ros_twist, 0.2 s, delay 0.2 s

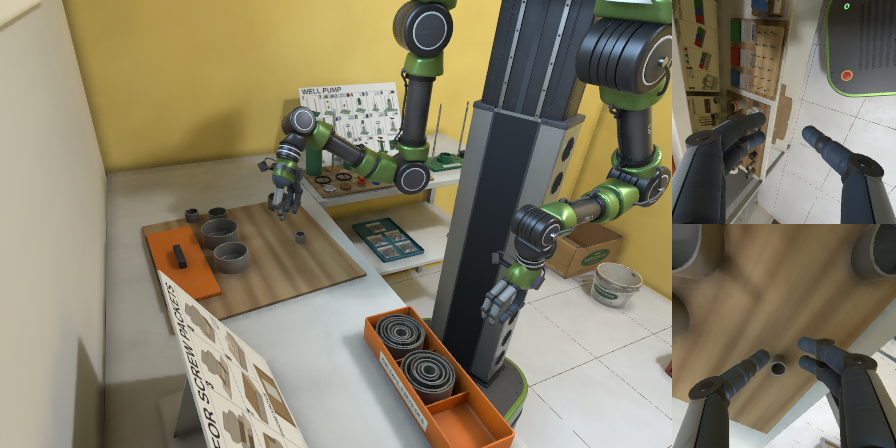R 387 -370 885, 0 0 -100, -93 -37 0, 31, tips 0 -25 145, 12 23 146, -12 23 146. L 218 183 779, 44 -11 -89, -86 22 -46, 40, tips 0 29 145, 12 -28 147, -12 -28 147. Base. Camera 1026 439 1450, -62 -60 -51, -71 70 4

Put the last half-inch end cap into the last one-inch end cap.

right_twist: {linear: {x: -0.004, y: 0.039, z: -0.021}, angular: {x: 0.00, y: 0.00, z: -0.03}}
right_gripper: {position: 0.031}
right_thumb: {thumb_x: 0.000, thumb_y: 0.000, thumb_z: 0.000}
right_index: {index_x: 0.000, index_y: 0.000, index_z: 0.000}
right_middle: {middle_x: 0.000, middle_y: 0.000, middle_z: 0.000}
left_twist: {linear: {x: 0.000, y: 0.000, z: 0.000}, angular: {x: 0.00, y: 0.00, z: 0.00}}
left_gripper: {position: 0.039}
left_thumb: {thumb_x: 0.000, thumb_y: 0.000, thumb_z: 0.000}
left_index: {index_x: 0.000, index_y: 0.000, index_z: 0.000}
left_middle: {middle_x: 0.000, middle_y: 0.000, middle_z: 0.000}
cmd_vel: {linear: {x: 0.000, y: 0.000}, angular: {z: 0.00}}
